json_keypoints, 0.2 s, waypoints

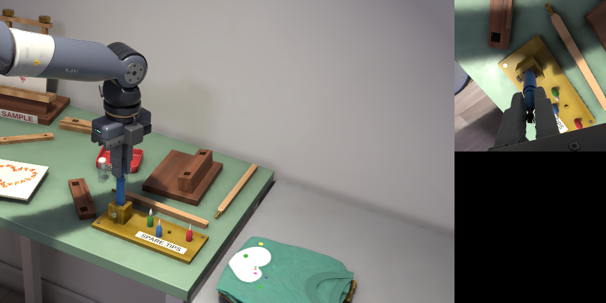R 610 -247 135, 0 -1 -100, 96 -27 0, 12. Camera -283 -845 850, 79 33 -52, 44 -89 11
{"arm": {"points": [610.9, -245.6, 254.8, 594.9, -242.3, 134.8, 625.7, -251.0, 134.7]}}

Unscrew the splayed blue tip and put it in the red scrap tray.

{"arm": {"points": [610.6, -244.8, 255.0, 600.7, -248.1, 135.1, 620.2, -243.8, 135.0]}}
